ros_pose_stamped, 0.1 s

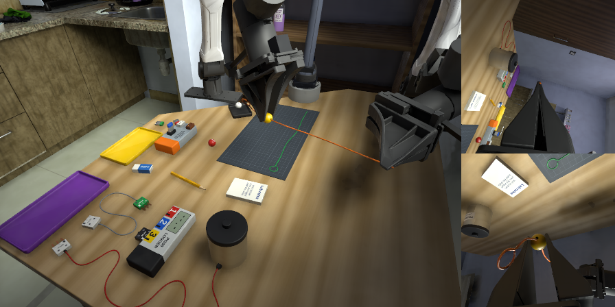R 412 -23 150, 36 42 -83, -85 52 -10, 19. L 521 180 164, 72 -68 -17, 15 -8 98, 0. Camera 864 91 411, -73 -31 -60, -36 93 -4
right_pose: {position: {x: 0.4118, y: -0.0228, z: 0.1504}, orientation: {x: -0.480, y: 0.828, z: 0.098, w: 0.272}}
right_gripper: {position: 0.0193}
left_pose: {position: {x: 0.5206, y: 0.1798, z: 0.1644}, orientation: {x: 0.695, y: 0.318, z: 0.243, w: 0.597}}
left_gripper: {position: 0.0000}

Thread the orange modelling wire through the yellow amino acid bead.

right_pose: {position: {x: 0.4119, y: -0.0230, z: 0.1504}, orientation: {x: -0.480, y: 0.828, z: 0.098, w: 0.272}}
right_gripper: {position: 0.0180}
left_pose: {position: {x: 0.5207, y: 0.1799, z: 0.1645}, orientation: {x: 0.695, y: 0.318, z: 0.243, w: 0.597}}
